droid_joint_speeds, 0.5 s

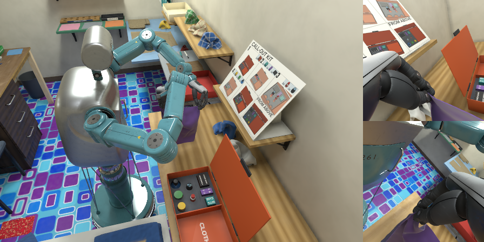R joints 112 48 -77 115 133 -75 -32, 340 -103 354, -7 3 -100, -25 97 4, 0, tips 16 45 125, 22 54 126, 4 45 123. L joints 122 19 -120 91 141 -12 3, 531 -78 293, -13 -52 -84, -73 63 -27, 0, tips 11 -44 123, 21 -48 125, 2 -49 127. Torso joints 297. Base. Camera 234 -949 1012, 17 73 -66, 97 -23 0

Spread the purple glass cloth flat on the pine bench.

[-0.09, 0.29, -0.03, 0.31, -0.16, 0.21, 0.09, 1.00, 0.000, 0.000, 0.000, 0.000, 0.000, 0.000, 0.000, 0.000, 0.000, -0.07, -0.36, 0.24, -0.56, -0.30, -0.59, -0.17, 1.00, 0.000, 0.000, 0.000, 0.000, 0.000, 0.000, 0.000, 0.000, 0.000, -0.003, 0.000, 0.000, 0.000]
